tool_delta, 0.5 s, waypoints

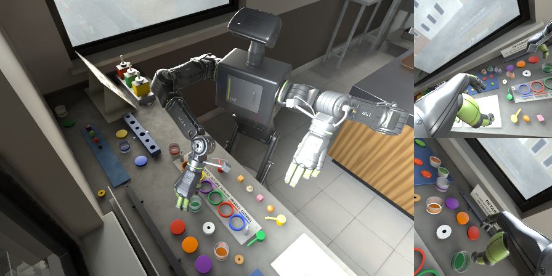R -55 820 459, -2 100 3, -53 1 -85, 60, tips 15 9 125, 24 84 126, 6 84 125, -10 40 66, -21 39 59. L 269 616 438, 0 100 -1, 54 1 84, 59, tips 15 -10 124, 24 -84 126, 7 -84 125, -10 -40 66, -21 -39 59. Base. Camera 962, 0 73 68, 100 -1 0

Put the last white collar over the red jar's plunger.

R571503551499501426499t500500500i500500500m500500500r500500500l500500500 L500500500500500500499t500500500i500499500m500500500l499500499 B500500500
